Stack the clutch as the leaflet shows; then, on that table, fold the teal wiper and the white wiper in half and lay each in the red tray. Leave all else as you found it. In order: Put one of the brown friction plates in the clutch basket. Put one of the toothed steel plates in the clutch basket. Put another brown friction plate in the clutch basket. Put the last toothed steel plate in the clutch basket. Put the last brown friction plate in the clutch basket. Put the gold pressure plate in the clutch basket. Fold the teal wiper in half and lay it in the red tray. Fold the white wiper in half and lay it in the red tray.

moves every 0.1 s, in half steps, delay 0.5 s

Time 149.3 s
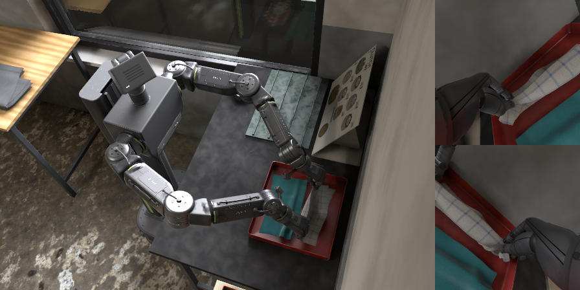C555 R527845387505600498593495464000t514536605i518545606m503539606r489538602l477540592e429787386 L546845430505600498407505536000t514463603i519456606m503462605r489462602l477460592e490786507

hold
hold
hold
hold
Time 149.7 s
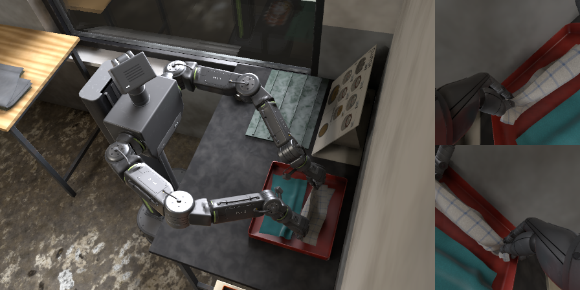C555 R527845387505600498593495464000t514536605i518545606m503539606r489538602l477540592e429787386 L546845430505600498407505536000t514463603i519456606m503462605r489462602l477460592e490786507

hold
hold
hold
hold
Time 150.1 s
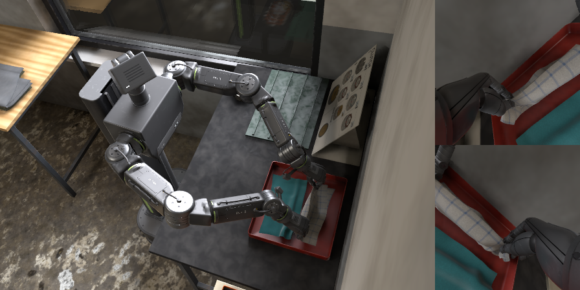C555 R527845387505600498593495464000t514536605i518545606m503539606r489538602l477540592e429787386 L546845430505600498407505536000t514463603i519456606m503462605r489462602l477460592e490786507

hold
hold
hold
hold
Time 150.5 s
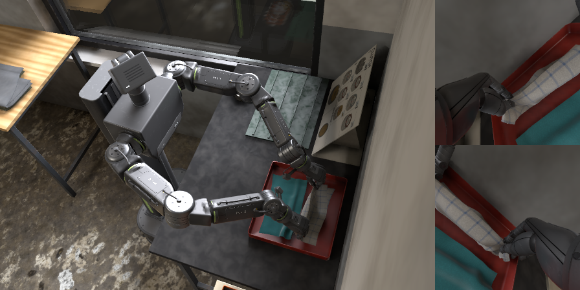C555 R527845387505600498593495464000t514536605i518545606m503539606r489538602l477540592e429787386 L546845430505600498407505536000t514463603i519456606m503462605r489462602l477460592e490786507

hold
hold
hold
hold
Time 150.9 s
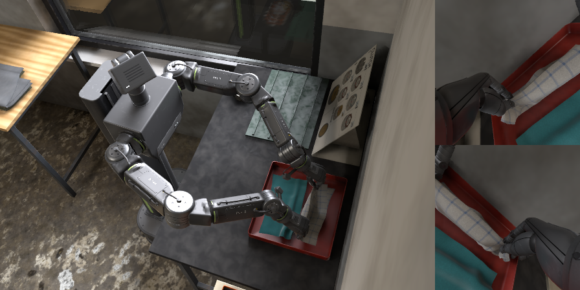C555 R527845387505600498593495464000t514536605i518545606m503539606r489538602l477540592e429787386 L546845430505600498407505536000t514463603i519456606m503462605r489462602l477460592e490786507

hold
hold
hold
hold
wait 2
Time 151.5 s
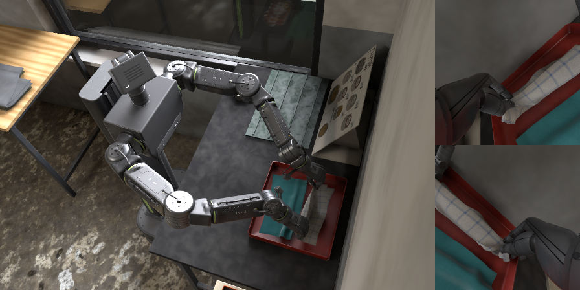C555 R527845387505600498593495464000t514536605i518545606m503539606r489538602l477540592e429787386 L546845430505600498407505536000t514463603i519456606m503462605r489462602l477460592e490786507

hold
hold
hold
hold
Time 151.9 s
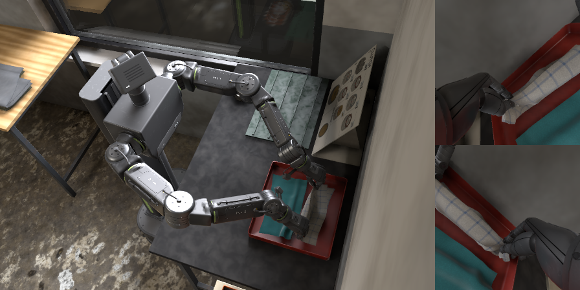C555 R527845387505600498593495464000t514536605i518545606m503539606r489538602l477540592e429787386 L546845430505600498407505536000t513463603i519456606m503462605r489462602l477460592e490786507

hold
hold
hold
hold
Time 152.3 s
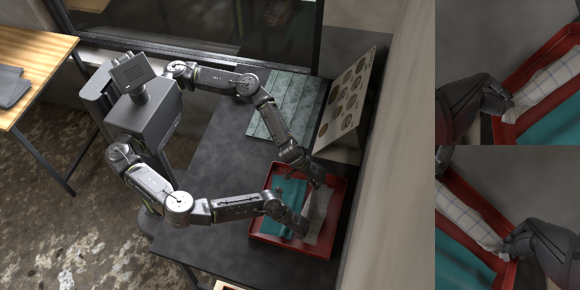C555 R527845387505600498593495464000t514536605i518545606m503539606r489538602l477540592e429787386 L546845430505600498407505536000t513463603i519456606m503463605r489462602l477460592e490786507

R506486500497500492500 L504488501497500492500
R516474497495500485500 L512476498495500485500
R525462493491500475500 L521464495491500475500
R533452491489500468500 L527454493488500470500
R538448489486500465500 L533450493486500467500
R541444490485500463500e506492506 L535446492486500465500
R543444489485500463500 L537446491485500463500
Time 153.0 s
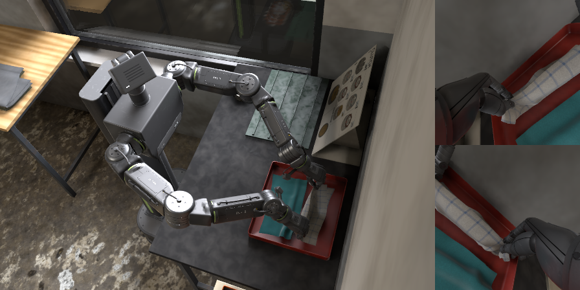C555 R528844387506600497593493464000t514536605i518545606m503539606r489538602l477540592e429786385 L547844429506600497407507536000t513463603i519456606m503463605r489462602l477460592e490785507

R543444489487500462500 L538444493485500463500
R544444487487500464500 L539444491486500465500
R546442486487500464500 L543440489487500464500e493496486
R548442485486500467500 L543440489488500466500
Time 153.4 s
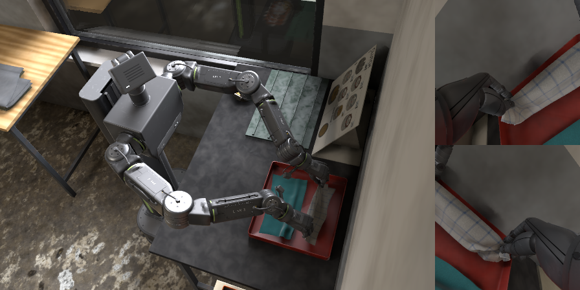C555 R535836385525596490590473465000t514537605i518545606m503539606r489538602l477540592e429785385 L553836427524597491410526534000t513463603i519456606m503463605r489462602l477460592e491783508

R546442486487500469500 L543442489488502466500
R540450488488500472500 L537448491488500472500
R531460491492500477500 L529458492490500478500
R520472495495500485500 L518472496493500486500
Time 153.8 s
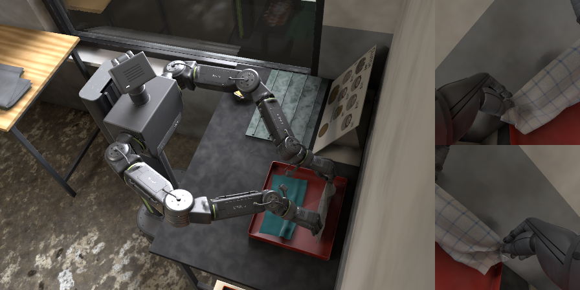C555 R543827382543589484583454468000t514537605i518545606m503539606r489538602l477540592e430786387 L560827426542589484417545532000t513463603i519456606m503463605r489462602l477460592e491782508

R508482497m502487492 L508482499
hold
hold
R499498503499500498500
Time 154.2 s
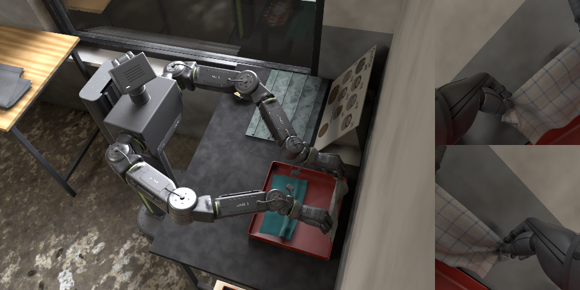C555 R550819380555581479576441471000t514537605i518545606m503539606r489538602l477540592e433788390 L567820424555581479424559529000t513463603i519456606m503463605r489462602l477460592e490782506

hold
Li495528484
hold
hold
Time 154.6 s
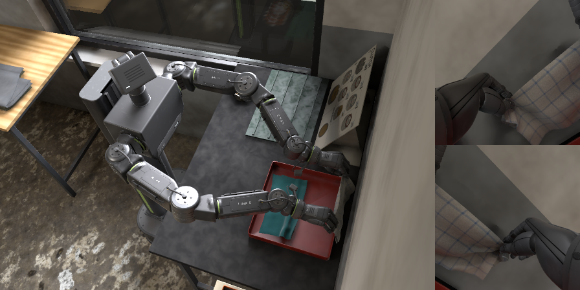C555 R552817379558578478573437472000t514537605i518545606m503539606r489538602l477540592e434788391 L569817423558578477427563528000t513463603i519456606m503463605r489462602l477460592e489782505

hold
R494498502 L495498504
hold
hold
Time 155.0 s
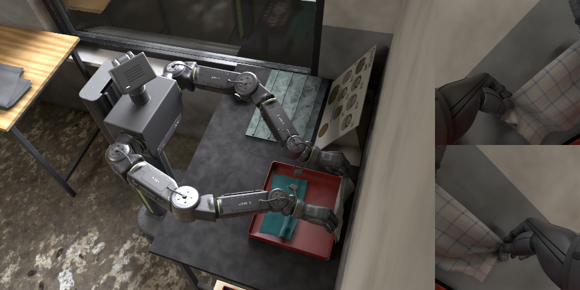C555 R552817379559578478572437472000t514537605i518545606m503539606r489538602l477540592e434789391 L569817423559578477427563528000t513463603i519455606m503463605r489462602l477460592e489782505

hold
hold
hold
R483506506 L484506508
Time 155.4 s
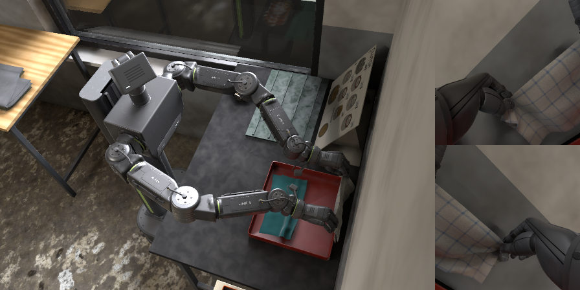C555 R552817379559578478572437472000t514537605i518545606m503539606r489538602l477540592e434789390 L568817423559578477427563528000t513463603i519455606m503463605r489462602l477460592e490782505

R470516511 L473516514
R460530514e476512473 L464530517
R459540516 L460542518
R459554516501500502500 L460556518
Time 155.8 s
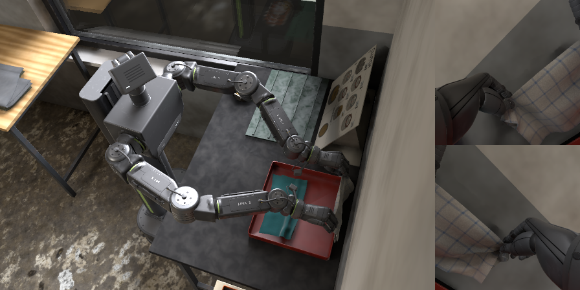C555 R552817379559578478572437472000t514537605i518545606m503539606r489538602l477540592e434789390 L568817423559578477427563528000t513463603i519455606m503463605r489462602l477460592e490782506

R459564516 L457564517501500502500e505520515
R455566518501500504500 L453566518502500506500
R450564520503500508500 L450564520503500508500
R448560520503500509500 L448562522505500509500
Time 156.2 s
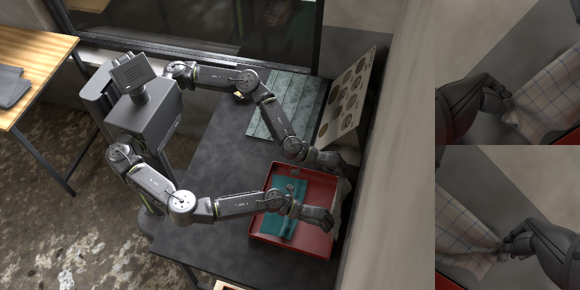C555 R548820381559578477572437472000t514537605i518545606m503539606r489538602l477540592e430790386 L565820425559578477427563528000t513463603i519455606m503463605r489462602l477460592e491782510

R448560520504500511500 L450560522506500511500
R452560519505500513500e478516486 L452560521505500513500
R453560518505500513500e483510489 L453558518505500513500
R455556518505500513500 L454556520505500513500
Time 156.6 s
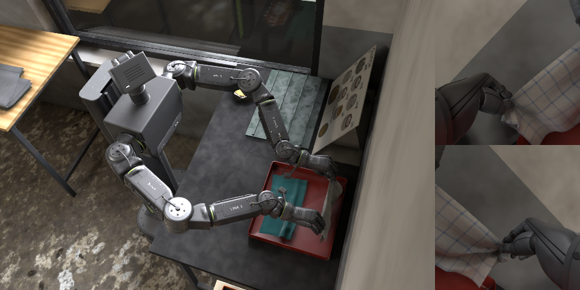C555 R541830383558578478573438472000t514537605i518545606m503539606r489538602l477540592e425796382 L558830427558578477427562528000t513463603i519455606m503463605r489462602l477460592e492785513

R455552518505500513500 L456554520505500513500e501512504
R461544516504500511500 L462544518504500511500e501512504
R465536514503500509500 L467534514503500509500e501510502
R468528511503500508500 L469526513503500508500e501506502
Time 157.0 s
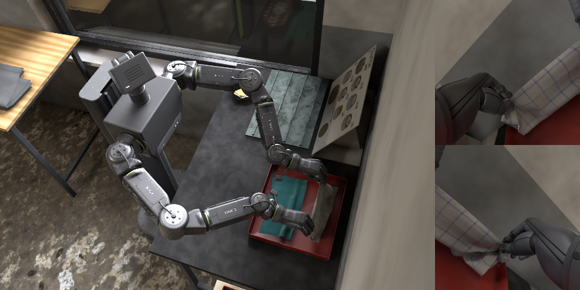C555 R532841387552583480577444470000t514537605i518546607m503539606r489538602l477540592e421799379 L549841431552583480423556530000t513463603i519455606m503463605r489462602l477460592e493788516

R470522512 L470522512502500506500e501506502
R472518512502498506500 L472518512504500505500e501508502
R474514511 L474516511e501510502
R482508508501500504500 L482510508501500504500e501508502
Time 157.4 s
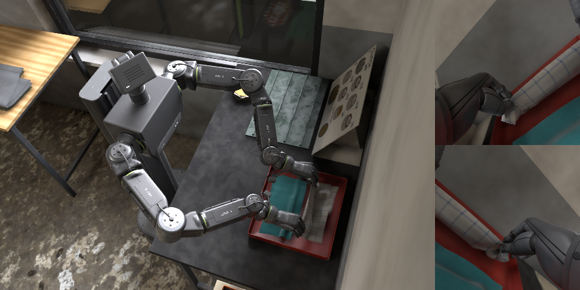C555 R527848389548586481580449469000t514537605i518546607m503539606r489538602l477540592e419800378 L543848433548586481420551531000t513463603i519455606m503463605r489462602l477460592e493790517

R489504506 Le500502500
hold
Lt506465475
hold
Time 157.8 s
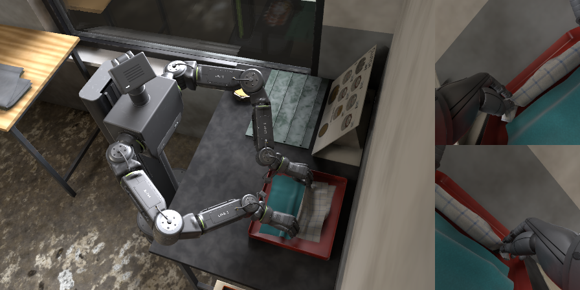C555 R522852391545588482582452469000t514537605i518546607m503539606r489538602l477540592e417801376 L539852435545588483418548531000t513463603i519455606m503463605r489462602l477460592e494791518

hold
R498498501
hold
R500498500
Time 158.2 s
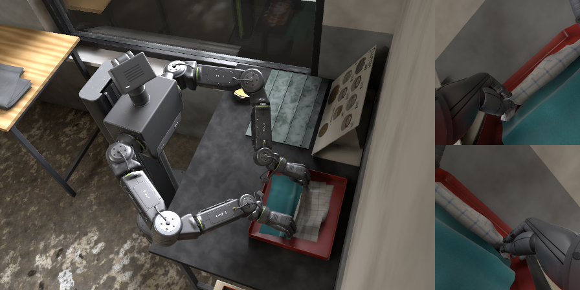C555 R520853391544588483582453468000t514537605i519546607m503539606r489538602l477540592e416801376 L537853435544588483417547531000t513463603i519455606m503463605r489462602l477460592e494791518

L501498502
hold
hold
hold
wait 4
